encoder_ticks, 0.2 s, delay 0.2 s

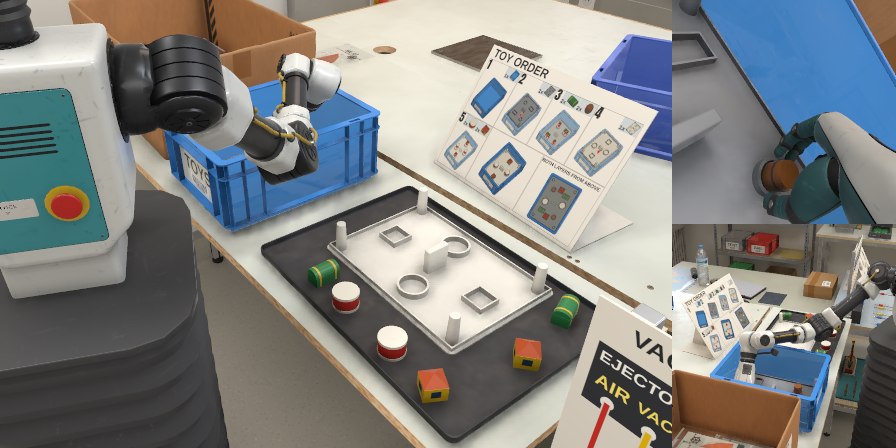R joints 36 27 64 48 -74 -58, 584 -405 36, 11 -11 -99, 75 67 1, 41, tips 14 17 125, 24 72 126, 6 73 126, -10 43 57, -22 41 52. Torso joints 452. Base. Camera -743 -204 746, 79 -18 -58, -23 -97 -1
2455,2358,2777,2594,1211,1393,41,14,17,125,24,72,126,6,73,126,-10,43,57,-22,41,52,452,0,0,2048

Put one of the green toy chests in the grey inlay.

2455,2358,2779,2594,1211,1393,46,15,16,125,24,78,126,6,78,126,-10,41,65,-21,39,58,452,0,0,2048
